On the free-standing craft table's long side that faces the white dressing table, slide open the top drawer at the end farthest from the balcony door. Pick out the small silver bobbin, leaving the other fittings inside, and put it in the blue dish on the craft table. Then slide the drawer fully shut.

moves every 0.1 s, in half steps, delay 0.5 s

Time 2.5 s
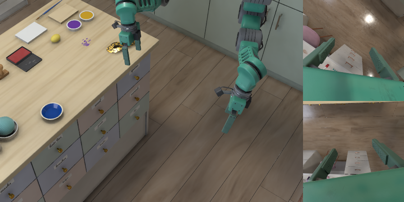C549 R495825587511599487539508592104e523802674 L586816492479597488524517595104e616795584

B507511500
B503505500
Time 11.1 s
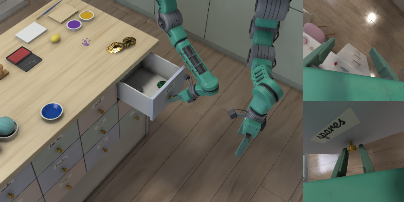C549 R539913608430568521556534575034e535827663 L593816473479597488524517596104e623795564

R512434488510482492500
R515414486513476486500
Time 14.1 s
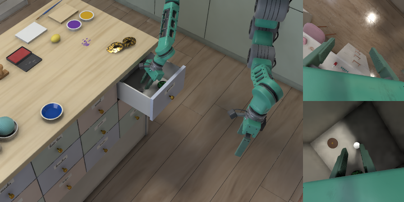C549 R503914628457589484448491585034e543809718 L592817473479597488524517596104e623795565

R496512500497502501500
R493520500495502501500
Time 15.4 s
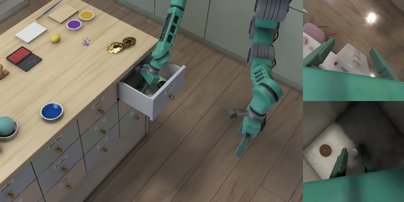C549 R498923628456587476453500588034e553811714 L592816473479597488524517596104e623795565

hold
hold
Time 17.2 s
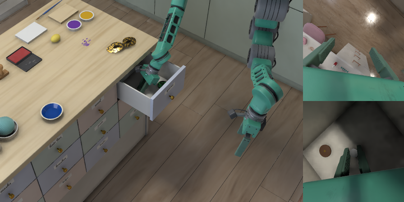C549 R498923628455586477452499588020e552812714 L592816473479597488524517596104e623795565

R488426472506494506500
R484422472504498505500
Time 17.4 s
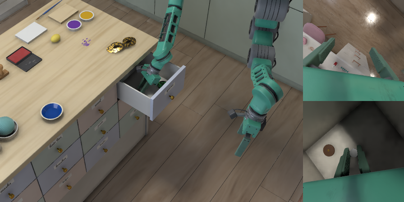C549 R499918625453585477450495586020e546811716 L592816473479597488524517596104e623795565

R475418467502504504500
R462410457501508503500
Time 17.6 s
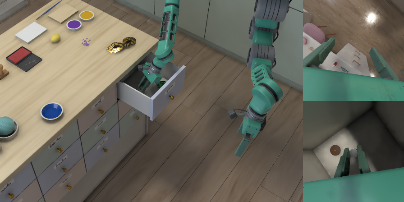C549 R499911621450584478447490584020e541811717 L592817473479597488524517596104e623795565

R450414450500512500500
R443424446500514500500
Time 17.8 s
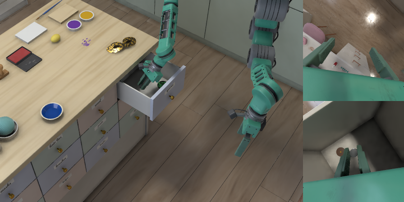C549 R498902618448583479445487582020e540810717 L592816473479597488524517596104e623795565

R435434441498518499500
R427442439497520501500
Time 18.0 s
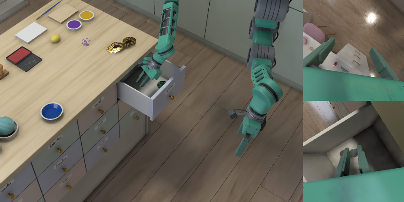C549 R495894615447583480446485583020e542810716 L592817473479597488524517596104e623795565

R420450439496522500500
R417458440497524498500
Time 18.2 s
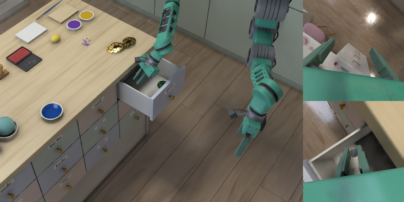C549 R490884610447583482449485585020e545812711 L592817473479597488524517596104e623795565

R416464442497524498500
R411466441496522500500
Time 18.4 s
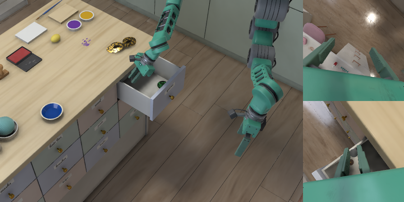C549 R484877604446583485454486588020e547816703 L592817473479597488524517596104e623795565

R412472444497522498500
R411472446497524498500
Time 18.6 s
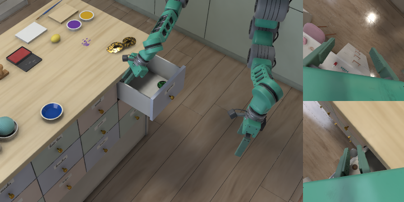C549 R475872597445583488462488591020e546821692 L592816473479597488524517596104e623795565

R410476443496524500500
R409478442494522499500
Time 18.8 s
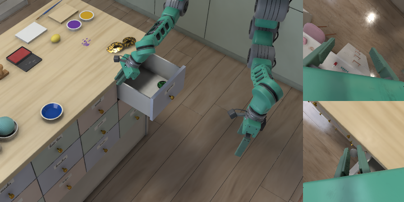C549 R466868591445583492470489595020e542824681 L592817473479597488524517596104e623795565

R409484445495522497500
R407486446495524497500
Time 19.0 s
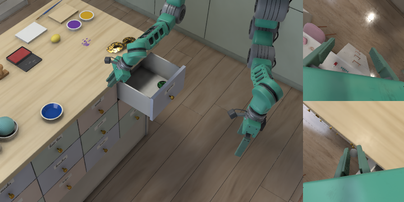C549 R457865585445583496478491597020e537825669 L592816473479597488524517596104e623795565

R407492446496524500500
R406496443496524500500
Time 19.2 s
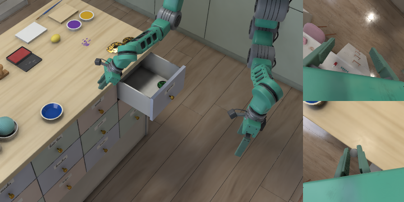C549 R447862579445584499487492599020e531825659 L592816473479597488524517595104e623795565

R409504445494522499500
R409510445494522499500
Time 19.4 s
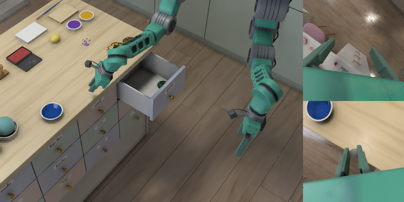C549 R437860573446584502495494600020e524823648 L592816473479597488524517595104e623795565

R417514452495520497500
R427516455495518497500
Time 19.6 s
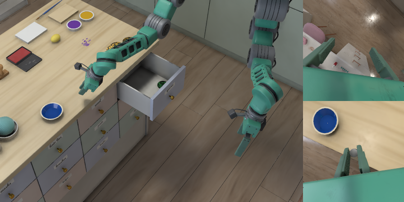C549 R427859567447585506504495600020e515819639 L592816473479597488524517596104e623795565

R445516468496514500500
R465514477497508501500
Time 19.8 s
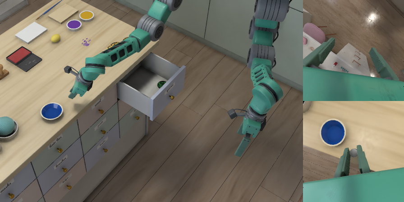C549 R417859561448585509513497599020e507814630 L592816473479597488524517595104e623795565

R485510486498504499500
hold
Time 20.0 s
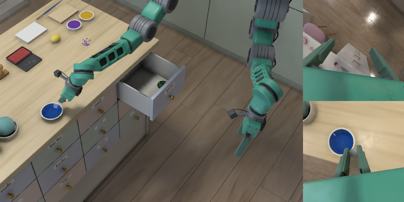C549 R408860556450586512521498598020e499806621 L592816473479597488524517595104e623795565

hold
hold
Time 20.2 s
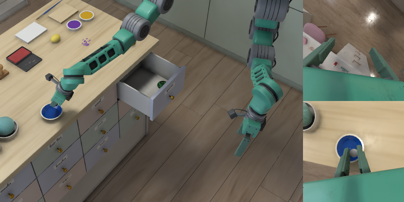C549 R401861552452586514527499596020e493798615 L592816473479597488524517595104e623795565

hold
hold
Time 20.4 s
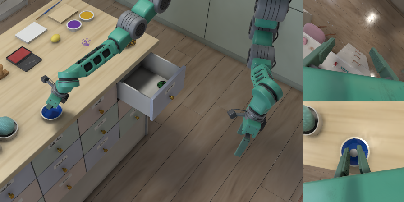C549 R399862551452586515528499596020e490794613 L592817473479597488524517596104e623795565

R500508500
R501516503
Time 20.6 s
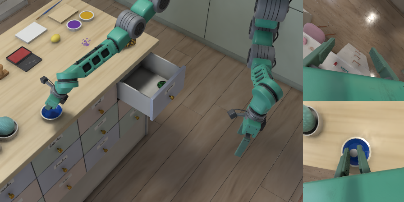C549 R399863551452587515529500596020e490794612 L592816473479597488524517596104e623795565

R501528503
R501536503
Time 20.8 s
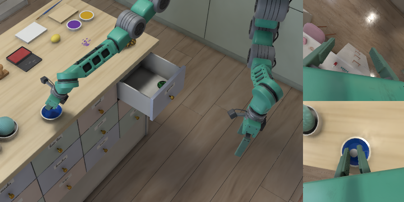C549 R399863550452587514529500596020e490794613 L592816473479597488524517596104e623795565

R500534500
R500526500
R500516500
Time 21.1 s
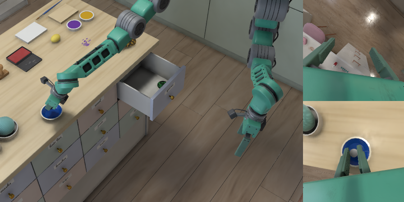C549 R399864551452587515529500596020e490794612 L592816473479597488524517596104e623795565

R500510500500500500514
R500504500
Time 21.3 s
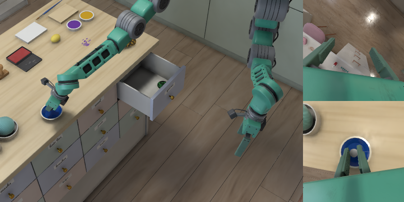C549 R399867551452587515529500596020e490794612 L592816473479597488524517596104e623795565

hold
Re504516505 Le500498500
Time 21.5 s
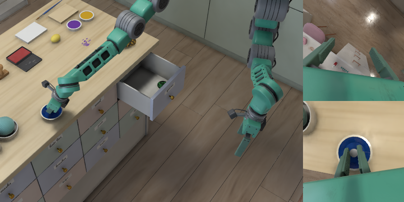C549 R399870551452587515529500596020e489793611 L592816473479597488524517596104e623795565

hold
hold
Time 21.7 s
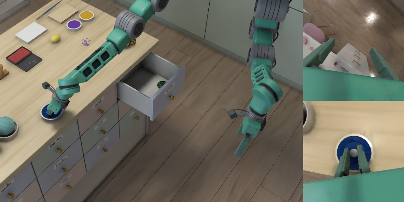C549 R399872551452587515529500596020e489793611 L592816473479597488524517596104e623795565

hold
hold
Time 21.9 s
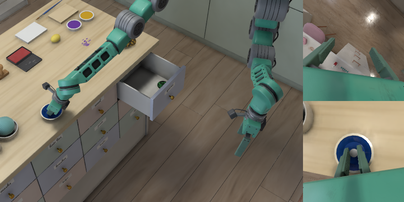C549 R399872551452587515529500596023e489793611 L592816473479597488524517596104e623795565

hold
R503488499e502486501 Le501492503
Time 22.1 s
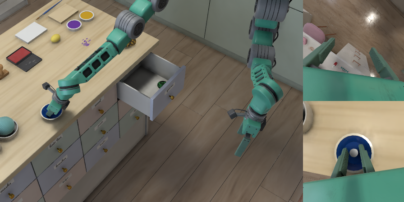C549 R399872551452587514528500596034e489795612 L592817473479597488524517596104e623795565

R505472499
R511452497
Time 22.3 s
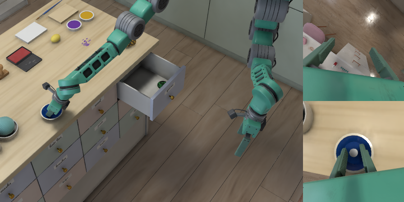C549 R399872551452587514528500596034e489795612 L592816473479597488524517596104e623795565

R525446501
R558458508501504503500
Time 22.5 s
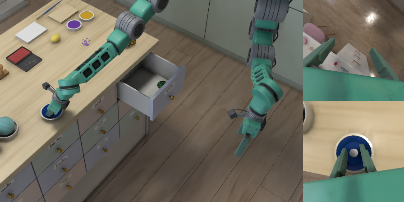C549 R399872551452587515528500596034e489795612 L592816473479597488524517596104e623795565

R589482517500508504500
R608502526500510507500
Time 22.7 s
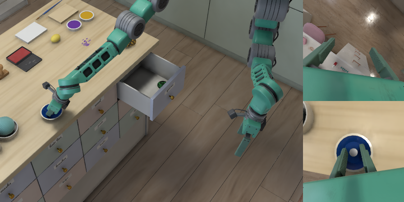C549 R399869551452587514528500596034e490794612 L592816473479597488524517595104e623794565

R608504526500510507500
R605506522499510506500
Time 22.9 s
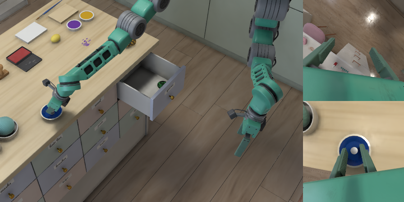C549 R402863551452587514528500596034e492797614 L592817473479597488524517596104e623794565

R607508523499510506500
R608514526500510507500
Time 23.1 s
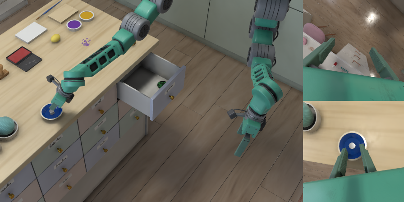C549 R411861552451586515531501595034e499804618 L592816473479597488524517596104e623794565

R609516524499510506500
R606518525499510506500
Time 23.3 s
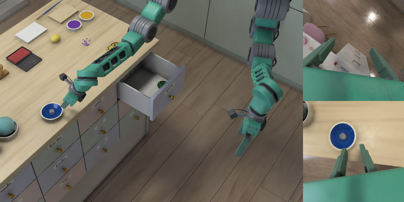C549 R422861555449584517534502594034e507810623 L592817473479597488524517596104e623794565

R604518524499510506500
R606520525499510506500
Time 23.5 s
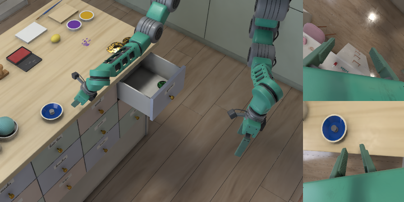C549 R433862557448583517537504593034e514815628 L592816473479597488524517596104e623794565

R608522526499510506500
R606524525499510506500
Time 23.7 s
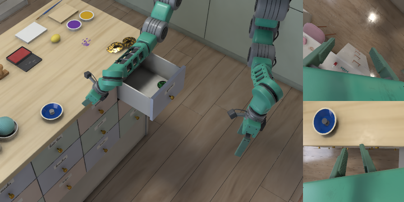C549 R445863560446582519540505592034e520818633 L592817473479597488524517596104e623794565

R603524525499510506500
R606524525499510506500
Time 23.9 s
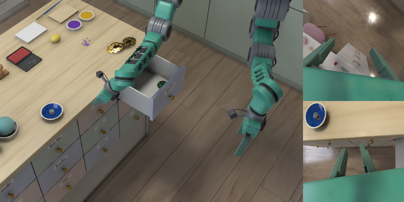C549 R456865563445581520543507590034e524821638 L592817473479597488524517596104e623794565

R605524526497510505500
R605526526496510507500
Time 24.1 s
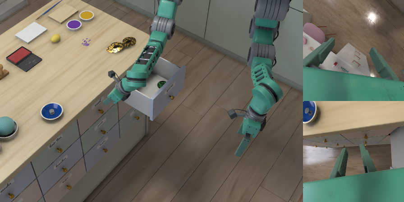C549 R468867565444580521546509589034e528822643 L592817473479597488524517596104e623794565

R603528530498510508500
R599532532498508508500
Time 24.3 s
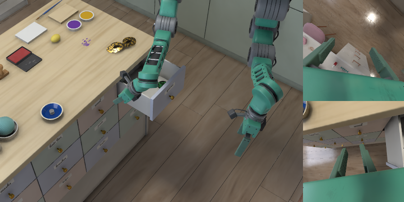C549 R479869568442579522548511587034e531823647 L592816473479597488524517596104e623794565

R596534538498508508500
R593540547498508508500
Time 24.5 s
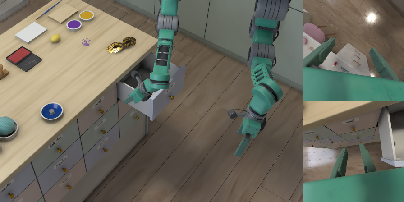C549 R490871571441578523551513585034e533824650 L592816473479597488524517596104e623794565

R588544551495508509500
R577550559495506509500
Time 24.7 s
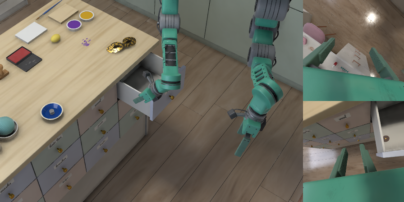C549 R501874574440576524553516583034e535824653 L592817473479597488524517596104e623794565

R566554566497506510500
R556558574496504511500
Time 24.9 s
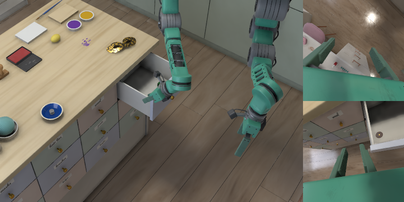C549 R511877577438574525555519581034e536825655 L592816473479597488524517596104e623794565

R548560577496504511500
R539558576497502510500
